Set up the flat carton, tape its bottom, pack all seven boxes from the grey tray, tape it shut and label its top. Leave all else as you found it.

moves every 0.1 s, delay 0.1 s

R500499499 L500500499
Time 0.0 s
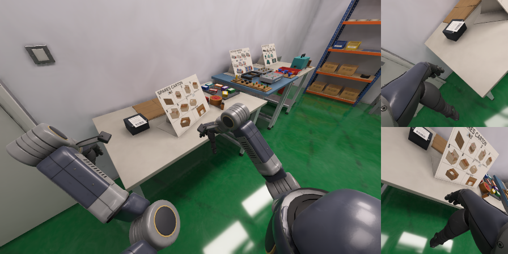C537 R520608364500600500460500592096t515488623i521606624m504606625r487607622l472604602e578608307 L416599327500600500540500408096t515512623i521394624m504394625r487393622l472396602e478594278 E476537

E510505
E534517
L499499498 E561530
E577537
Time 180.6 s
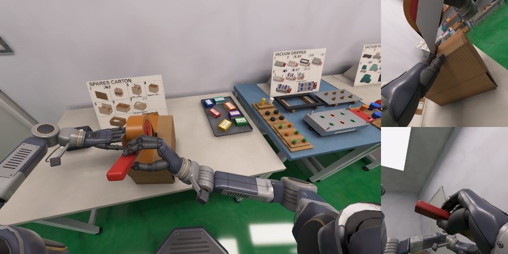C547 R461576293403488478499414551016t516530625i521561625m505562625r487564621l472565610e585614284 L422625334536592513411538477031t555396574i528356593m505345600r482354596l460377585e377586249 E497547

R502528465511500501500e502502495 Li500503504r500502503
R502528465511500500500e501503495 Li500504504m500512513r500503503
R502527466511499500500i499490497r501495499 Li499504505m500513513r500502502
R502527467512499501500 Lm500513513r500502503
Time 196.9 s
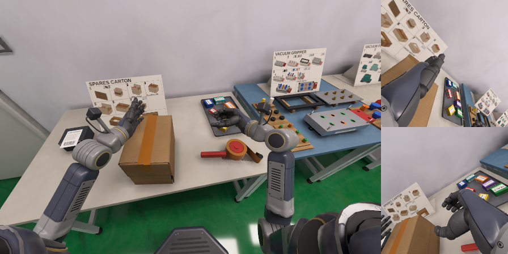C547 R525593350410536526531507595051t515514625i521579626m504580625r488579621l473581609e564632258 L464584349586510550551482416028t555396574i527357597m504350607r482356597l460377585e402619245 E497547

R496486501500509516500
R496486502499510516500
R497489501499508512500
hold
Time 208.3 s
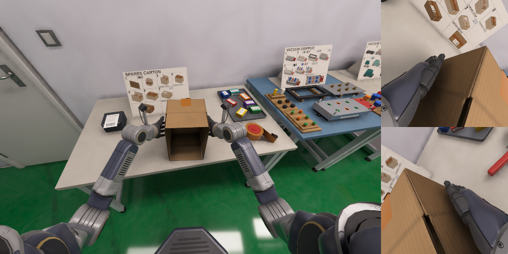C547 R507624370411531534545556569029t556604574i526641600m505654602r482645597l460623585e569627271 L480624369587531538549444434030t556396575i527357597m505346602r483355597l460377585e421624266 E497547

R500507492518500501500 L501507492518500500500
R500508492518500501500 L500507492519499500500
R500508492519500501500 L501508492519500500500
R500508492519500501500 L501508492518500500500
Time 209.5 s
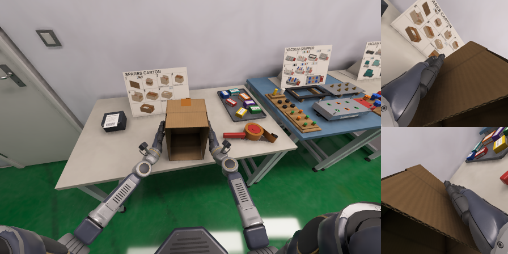C547 R507631364410503544545506589028t556604574i526641600m505654602r482645597l460623585e553634241 L480631363586504550551494414030t556396575i527357597m505346602r483355597l460377585e414626246 E497547

R501504495510500501500 L503502495511501500500e479482523
R501504495512500501500 L502503495511500500500
R500504495514500500500 L501504495514500500500
R501505494516500500500 L501506494516501500500
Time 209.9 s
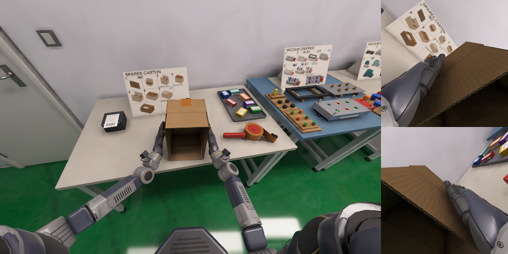C547 R506633362410495544544492589028t556604574i526641600m505654602r482645597l460623585e552634240 L480633361587496550550509414030t556396575i527357597m505346602r483355597l460377585e404619255 E497547

R497504495514501501500 L507505495513501500500
R491502497508501501500 L513502497507500500500
R487496498500500500500 L514495498500500500500
R488488498494500500500 L511488498494500500500
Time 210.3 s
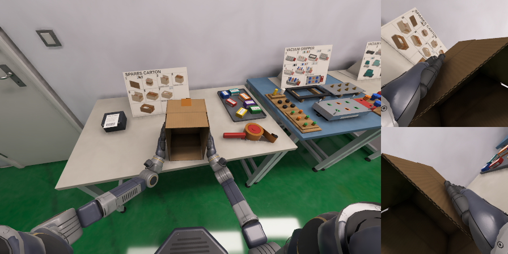C547 R504634360411488543545478587029t556604574i526641600m505654602r482645597l460623585e555634243 L484634360587488548549522416030t556396575i527357597m505346602r483355597l460377585e406619261 E497547

R492484497492500500500i501502497 L507485499492499500500
R495485497491499499500i501501498 L506485498491500500500m500501501r500501501
R496486497491499499500i501501498 L505486497491501500500l501501501
R497487497491499499500 L505487497491502500500m500501500r500501502
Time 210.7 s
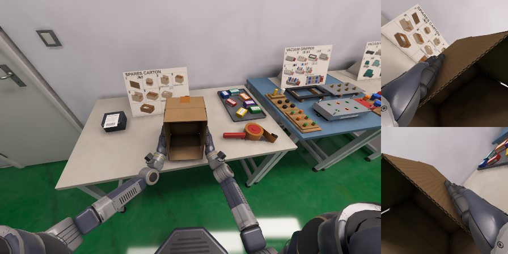C547 R502629361411494545545489589029t556604574i526643598m505654602r482645597l460623585e552634240 L485629360586494550551511415030t555396574i526356596m504346601r482354596l460376584e408621255 E497547

R497488498492499499500 L505488498492501500500m500501501l501501502
R497490499493499500500t500499501i501500498 L505490498492501500500r500502502
R497491498493499500500i501500497 L508489498494502500500m500501501l501502502
R497492498493499499500 L506490498494502500500i501501501l501502502e569522473
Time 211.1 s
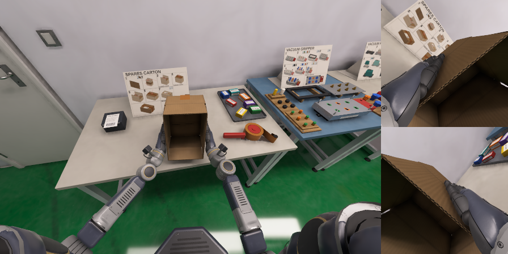C547 R502625360411499545545500589029t555604574i527643597m505654602r482645597l460623585e551634238 L485625360586499551551500414030t555396574i526356596m504346601r482354597l460376585e416627245 E497547

R497494498493499499500i500498499 L505492498493502501500r501502502e564515480
R496494499492499499500t499499502i500499498 L505494497491502501500m501501501e537506494
R496493500489499499500i500499500 L505495498489502500500i500501501e511502503
R496493500487499499500i500499501 L504494499488501500500t501501500m501502502r501502503
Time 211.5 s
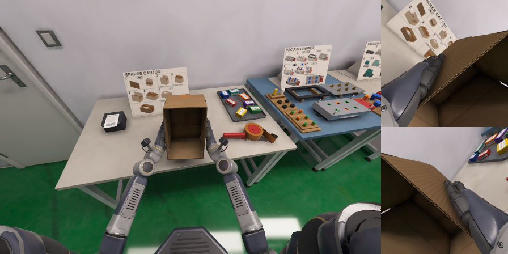C547 R502621361411505545546510589029t556604573i527643594m505654601r482645597l460623585e551634239 L485622361587505550550490414030t555396574i527356596m504346601r482355597l460377585e438633237 E497547

R496493501485499499500t499499503i500500503m499499501r500499501 L504492500486501500500
R497493502483499499500i500501502m499499502 L504492502484501500500t501501501
R498494504482499499500 L505492504482501500500t500500501m500502503
R497495505481499499500i499498504 L504493504482501499500t500500501
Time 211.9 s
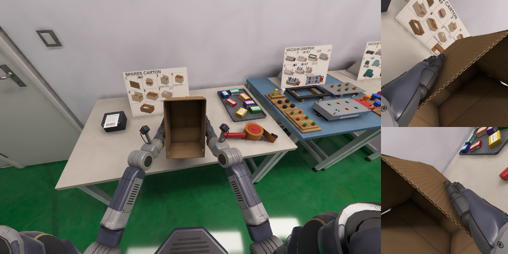C547 R502619362411515543546530584030t556604574i527644596m504654601r482645597l460623585e557634246 L485620362587516547550470419030t555396574i527357597m505347602r482355597l460377585e435633243 E497547

R497496505481499499500i499499502 L504494505482501499500t501501501
R497498505481499499500i500499501m501499501 L504496506482502500500t502501500m500502502r501501502
R497500506481499499500i500501499 L504499506482502500500
R497502507481499499500i500500499 L505501506481502499500l500501501
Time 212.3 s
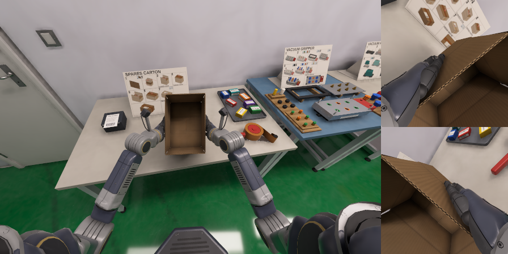C547 R502618364411527537546551572029t555604575i527644597m504653603r482645597l460623585e565630262 L485619364587528542550449430030t555396575i527357597m504347602r482355597l461377585e426628258 E497547

R497504507481499500500i500499500m500500499e512482539 L504503507481502499500r501504504
R497507508482499500500m500499500 L504505508482502499500
R497509508482499500500t500499501m500500498 L504508509482501499500m501501502r501503503e493478533
R496512509481499500500m501500498 L504511509481501499500r501501501
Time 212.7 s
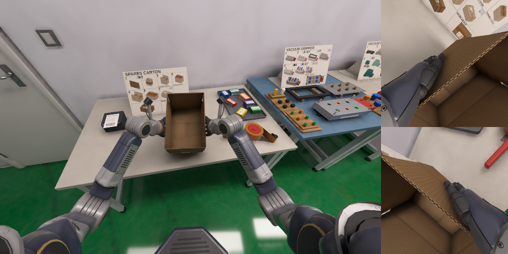C547 R502621368412537529547569555029t555604575i527643596m504653603r482645597l460623585e570623278 L485622368587537532549431447030t556396574i527357597m504347602r482355598l460377585e421621273 E497547

R496515509481499500500m501500498 L504514509481502499500t500500501
R497518509481499500500t499500501m500501497 L505518509482502499500m500503503
R499519509483499500500m500502496 L503518509483501499500l499501501
R502517508485499500500m499502495 L499517508485501499500t501501500
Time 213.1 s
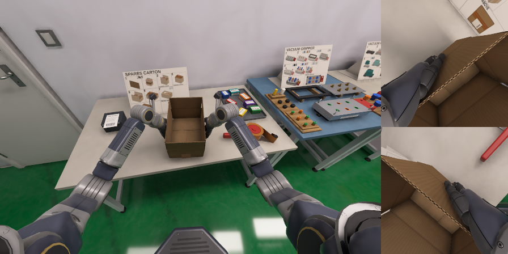C547 R502629372412544517547581534029t555604575i527643596m505653603r482645597l460623585e569616289 L485629372587544520549419468030t556396574i527357597m504347602r483355597l460377585e421613285 E497547

R508512505489499500500t500499501i500500501m500503494 L493512505490501499500t501500500m500501500
R517506502m500503495 L484505501495501499500t499500500
R519501500t501500500m500499501 L481501498i500499499m500498498r499499499l501499499
R511499499t501501499m500498504 L489499498t499499500
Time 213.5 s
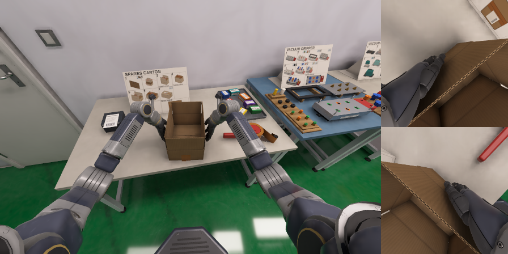C547 R507634374412546510547585524032t555603576i527643597m505657597r482645598l460623585e569612293 L481634373588545513547415478029t556397575i527357598m504348603r483356599l459378586e422609289 E497547

Rm500497504
hold
Rm500499501
L500499499
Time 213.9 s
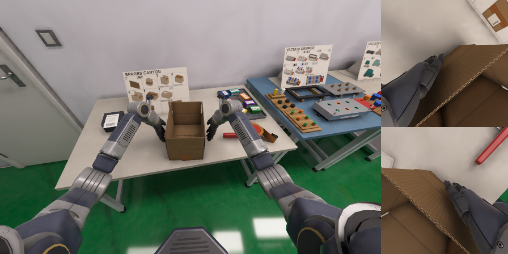C547 R509634374412546510547585524029t556604574i527643597m505653602r482645598l460623585e570613293 L479634374588545513547415478030t556396574i527356597m504347602r482355597l460377585e421609289 E497547

R501497498 L499496498501500501500
R505479494504495498500e508493505 L495479495504504503500
R509458491508490495500e513487509 L491458491508510506500e486486506
R512447488510487493500e514482512 L489447488510513507500e483480509
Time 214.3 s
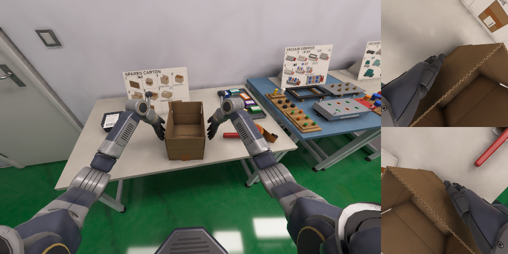C547 R510628373412547508547583530029t556604574i527643597m505653602r482645598l460623585e571612293 L478628372587548512549417473030t556396574i527356597m504347602r482355597l460377585e420608289 E497547

R511446487510486492500 L488446487509513508500
R511447488510486493500 L488447488509513508500
R511449488510487493500 L488448488510513508500
R512460489510487493500 L483459483510513507500
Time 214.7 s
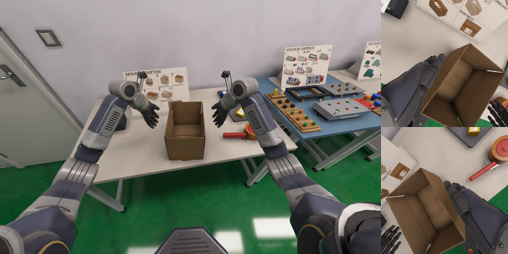C547 R515605368418557499548571551029t556604574i527643597m505653602r482645598l460623585e577604299 L472605367582557503551429451030t556396574i527356597m504347602r482355597l460377585e413599293 E497547

R511474489510486493500 L476473478509514507500e479490492
R511486488511486493500 L470485474509514508500e476497484
R511493489511486493500 L467491472510514508500e477504478
R512497489510486493500e514500492 L466494471510513508500e479507475
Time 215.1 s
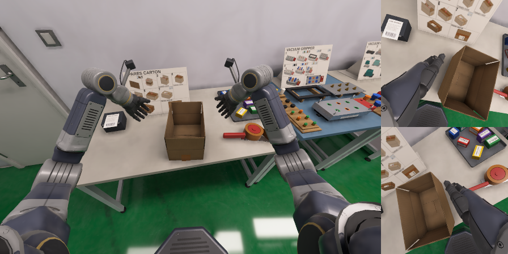C547 R521595363425566493543556571029t556604574i527643597m505653602r482645598l460623585e582598300 L461595357574567496547444432030t556396574i527356597m504347602r482355597l460377585e404595290 E497547

R511497489510486493500e514500492 L465494471510513508500e480507473
R511497489511486493500 L466494470509514508500e481506472
R512497489511487493500 L466494470509514508500e482505471
R512497489510487493500 L466494470510514508500e477499466
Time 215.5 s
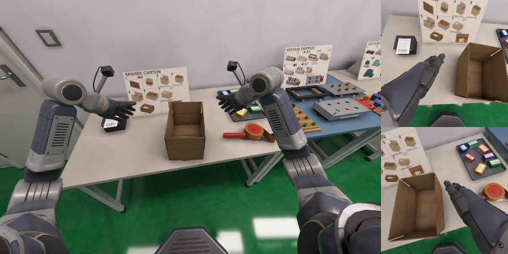C547 R526595358435575489531539587029t556604574i527643597m505653602r482645598l460623585e588599296 L445593345565576493537461416030t556396574i527356597m504347602r482355597l460377585e395598278 E497547

R511497489510486493500 L465494471510513508500e478498464
R511496488511486493500 L465494471509513508500e485502466
R512497488511487493500 L466494470509514508500e488502465
R512498489510487492500 L467495470510514508500e487499461
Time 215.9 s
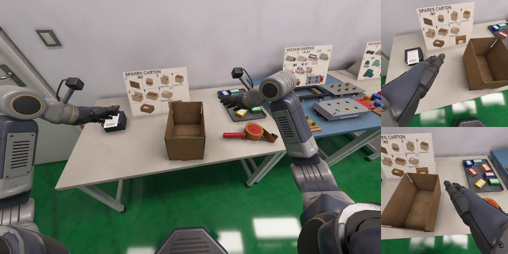C547 R531594354446584490516521596029t556604574i527643597m505653602r482645598l460623585e592600292 L430591332553584493523478405030t556396574i527356597m504347602r482355597l460377585e387599263 E497547

R511498488510486492500 L466496470510513508500e492501462
R511497488511486493500 L466497470510513508500e498506467
R512498488511486493500 L466498470509514508500e499505466
R512499488510487493500 L466499470509514508500e499500463
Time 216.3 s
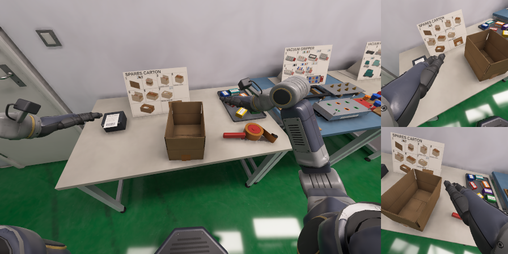C547 R537593349458591495497505600029t556604574i527643597m505653602r482645598l460623585e597601287 L414589320542591497505495400030t556396574i527356597m504347602r482355597l460377585e384600246 E497547

R512499488510487493500 L466499470510513508500e503503467
R512500488510486493500 L466499469510513508500e506506474
R512500488510486492500 L466499469510513509500e506505479
R512499488511487493500 L466499470510514509500e505503482
